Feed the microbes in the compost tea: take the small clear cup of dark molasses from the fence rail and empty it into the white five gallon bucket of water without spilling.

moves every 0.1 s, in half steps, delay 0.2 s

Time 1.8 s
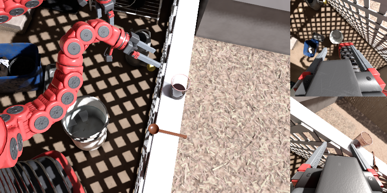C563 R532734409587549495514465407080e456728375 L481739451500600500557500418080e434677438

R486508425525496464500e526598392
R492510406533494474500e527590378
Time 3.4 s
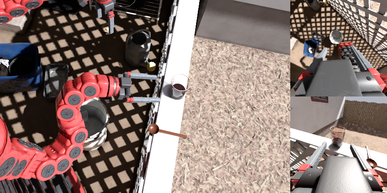C563 R533734378596525513513500401080e459756342 L481739451500600500557500418080e434678438

hold
hold
R526504505e498508517
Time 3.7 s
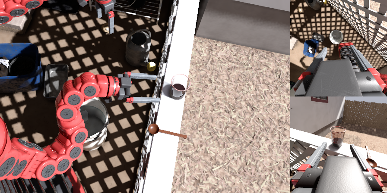C563 R533733378596525513513500401080e459756342 L481739451500600500557500418080e434678438

R554510513e505512525
R581518517
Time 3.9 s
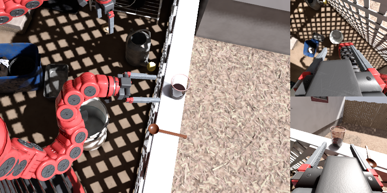C563 R534733378596525513513500401080e459756343 L481739451500600500557500418080e434678438

R592520519
R589522514
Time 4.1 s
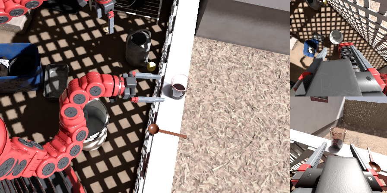C563 R541735380596525512512500401080e460757346 L481739451500600500557500418080e434678438

R578518510
R559514506502498498500
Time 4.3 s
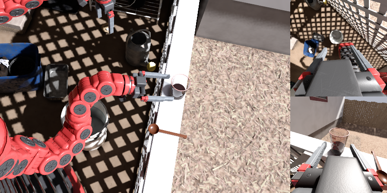C563 R550737382596525512512500401080e464757347 L481739451500600500557500418080e434678438

R540508504
R520506500
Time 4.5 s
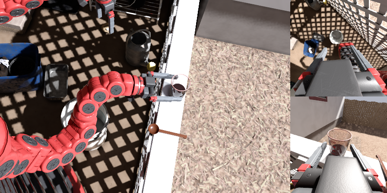C563 R556739383596525512512500401080e467757348 L481739451500600500557500418080e434678438

R508500498
hold
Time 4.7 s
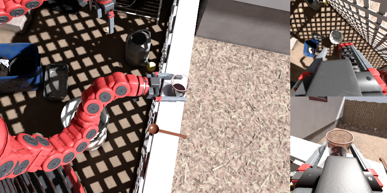C563 R558740383596524512512500401080e468757348 L481739451500600500557500418080e434678438

hold
R498498498500500500496
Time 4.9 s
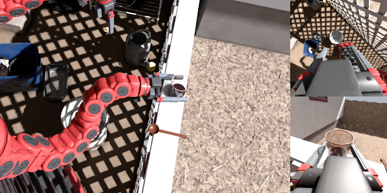C563 R559740383596524512513500401080e468757347 L481739451500600500557500418080e434678438

hold
hold
R500496498500500500496
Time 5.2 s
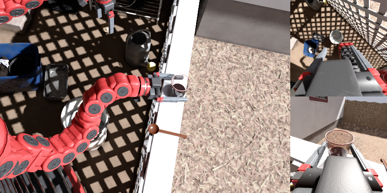C563 R559740383596524512513500401078e468757347 L481739451500600500557500418080e434678438

hold
R500496498500500500496
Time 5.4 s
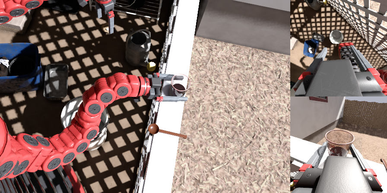C563 R559740383596524512513500401072e468757347 L481739451500600500557500418080e434678438

R498498498
R498498498500500500496
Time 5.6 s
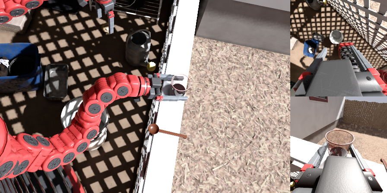C563 R559740383596524512513500401068e468757347 L481739451500600500557500418080e434678438

hold
R497498497500500500496
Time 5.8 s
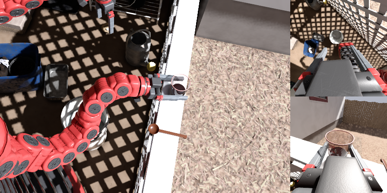C563 R559740383596524512513500401064e468757347 L481739451500600500557500418080e434678438

hold
R499498496502500500496
